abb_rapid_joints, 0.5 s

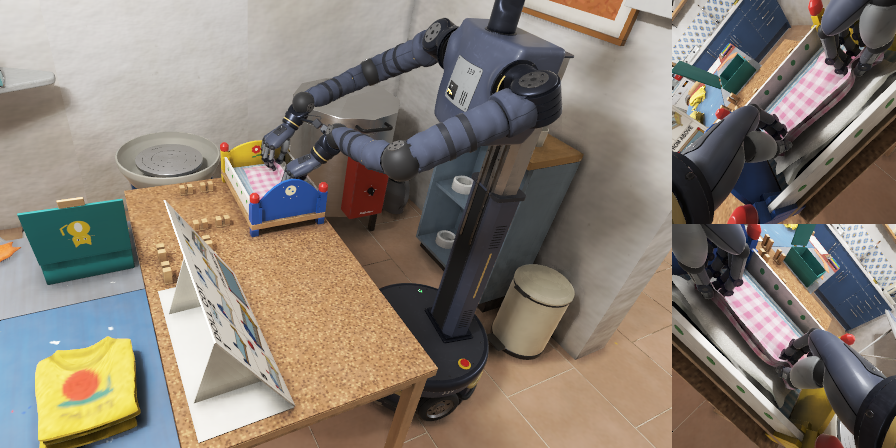R joints 29 53 -47 92 53 -43 7, 550 -289 82, 1 0 -100, 91 41 1, 0, tips 16 47 123, 21 62 125, 4 59 124, -13 56 122, -27 59 109. L joints 62 -1 -98 76 24 -71 87, 522 -125 85, 2 0 -100, -99 10 -2, 0, tips 16 -49 124, 21 -65 125, 4 -62 125, -13 -57 122, -27 -60 109. Torso joints 795. Base. Camera 838 1069 859, -29 -76 -58, -95 28 11
T_ROB_R: MoveAbsJ [28.8,52.6,-47.1,92.2,52.6,-43.2,6.8], vmax, fine, tool0;
T_ROB_R: g_MoveTo 0.0;
T_ROB_R: Set_thumb [15.8,47.4,122.8];
T_ROB_R: Set_index [20.6,62.3,124.8];
T_ROB_R: Set_middle [3.9,58.9,123.9];
T_ROB_R: Set_ring [-12.7,56.4,121.9];
T_ROB_R: Set_little [-27.4,58.8,109.3];
T_ROB_L: MoveAbsJ [61.5,-1.4,-97.9,75.7,24.5,-71.3,87.3], vmax, fine, tool0;
T_ROB_L: g_MoveTo 0.0;
T_ROB_L: Set_thumb [16.2,-49.4,123.8];
T_ROB_L: Set_index [20.6,-64.8,125.1];
T_ROB_L: Set_middle [4.2,-61.7,125.2];
T_ROB_L: Set_ring [-12.5,-57.4,121.8];
T_ROB_L: Set_little [-27.2,-59.6,109.3];
Set_torso [795.4];
Set_base [0.0,0.0,0.0];

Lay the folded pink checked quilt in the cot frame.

T_ROB_R: MoveAbsJ [29.3,52.5,-47.1,92.2,52.9,-43.6,6.7], vmax, fine, tool0;
T_ROB_R: g_MoveTo 31.7;
T_ROB_R: Set_thumb [14.8,20.3,124.8];
T_ROB_R: Set_index [20.6,75.3,125.7];
T_ROB_R: Set_middle [3.9,75.3,126.0];
T_ROB_R: Set_ring [-12.7,75.3,121.9];
T_ROB_R: Set_little [-27.6,73.4,110.3];
T_ROB_L: MoveAbsJ [61.8,-1.4,-97.6,75.8,24.8,-71.4,86.9], vmax, fine, tool0;
T_ROB_L: g_MoveTo 27.8;
T_ROB_L: Set_thumb [16.2,-25.2,124.8];
T_ROB_L: Set_index [20.6,-74.7,125.0];
T_ROB_L: Set_middle [4.2,-75.8,125.3];
T_ROB_L: Set_ring [-12.6,-76.3,121.8];
T_ROB_L: Set_little [-27.5,-74.2,110.3];
Set_base [-0.1,0.0,0.0];
